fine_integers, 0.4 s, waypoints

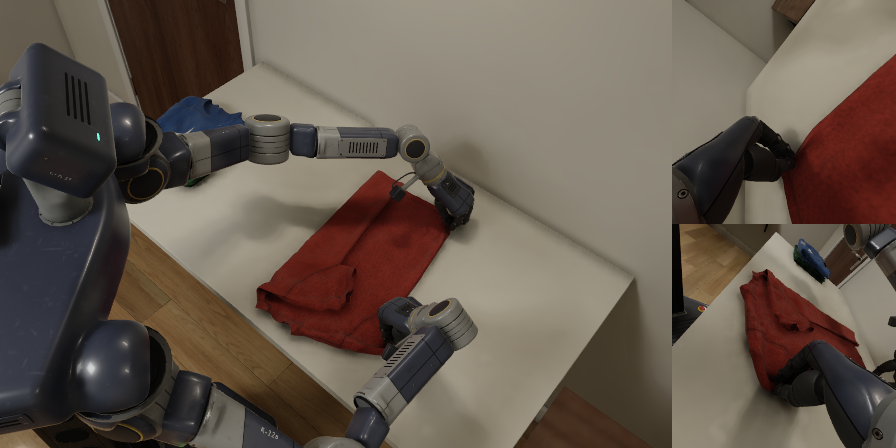R 506 -30 817, 0 0 -100, -38 93 0, 0, tips 14 39 125, 22 51 126, 4 51 125, -13 47 122, -27 49 109. L 721 238 817, 16 14 -98, -67 74 0, 0, tips 17 -41 125, 23 -53 126, 7 -47 125, -12 -47 122, -28 -49 109. Base. Camera 268 -593 1897, 14 63 -77, 98 -21 0
50584,-3034,81726,-6013,30834,37,0,1414,3904,12527,2199,5130,12597,382,5089,12527,-1275,4737,12198,-2722,4890,10905,72102,23767,81736,-10555,27456,1080,0,1740,-4129,12496,2286,-5336,12645,738,-4713,12548,-1229,-4716,12175,-2762,-4894,10927,0,0,0

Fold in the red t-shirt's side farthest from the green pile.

50233,-2616,84135,-6005,30847,33,0,1996,7781,10481,1840,2899,11481,489,4120,12039,-1273,4816,12194,-2710,4963,10903,71838,23928,82303,-10539,27491,1141,0,1899,-7440,10770,1875,-3244,11639,507,-3759,12000,-1228,-4794,12177,-2753,-4917,10923,-2,2,-4
